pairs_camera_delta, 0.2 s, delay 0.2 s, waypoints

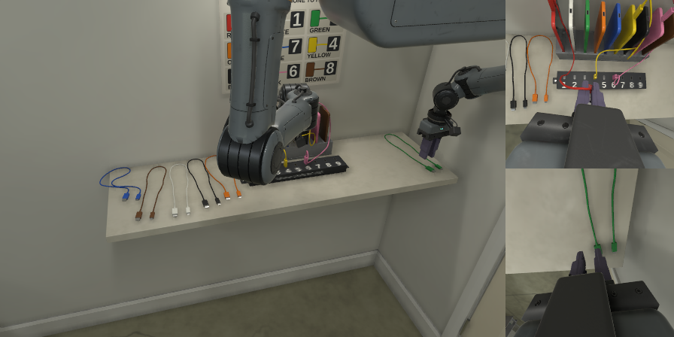R 589 -50 1295, -2 83 56, 93 -19 32, 20. L 90 -104 1142, -7 34 94, 99 -5 9, 7. Base. Camera 1514, 1 -83 -56

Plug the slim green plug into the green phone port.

R: position x=+0 y=-1 z=+0 rotation rx=-0.3 ry=-0.4 rz=-0.2 | L: position x=-10 y=+51 z=+67 rotation rx=-5.7 ry=-6.3 rz=-5.2 grip=-7 | base forward=+0 left=+0 turn_left=+0.0
